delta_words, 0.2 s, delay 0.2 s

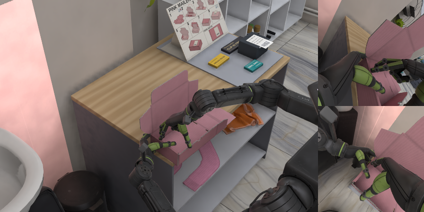R 48 1091 1045, -1 98 -18, -87 8 49, 96, tips 15 -12 123, 24 106 124, 6 106 125, -10 40 66, -22 39 60. L 0 1117 1082, 76 15 64, 65 -10 -75, 96, tips 25 13 122, 23 -109 123, 6 -106 125, -10 -40 66, -22 -39 60. Base. Camera 1175, -1 66 75, 100 1 0

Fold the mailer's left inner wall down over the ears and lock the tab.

R right 2 down 2 away 4 tipnear 1 ccw 1 tipright 4t500500500i500500500m500500500r500500500l500500500 L left 9 up 16 near 6 tipnear 3 cw 5 tipright 3t488495500i501502501m500500500r500500501l501500500 B500500500
